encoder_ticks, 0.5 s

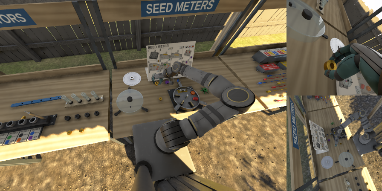R joints 84 62 81 112 -34 43 -54, 459 -41 117, 3 3 -100, 53 85 4, 24, tips 13 21 104, 20 57 105, 5 57 105. Torso joints 594. Base. Head -10 58. Camera 7 146 701, 52 -9 -85, -17 -98 0
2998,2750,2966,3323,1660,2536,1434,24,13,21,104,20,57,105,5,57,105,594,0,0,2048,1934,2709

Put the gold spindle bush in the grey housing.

3200,2850,2978,3201,1672,2824,1124,9,14,36,100,19,49,103,5,50,102,593,0,0,2048,1935,2709
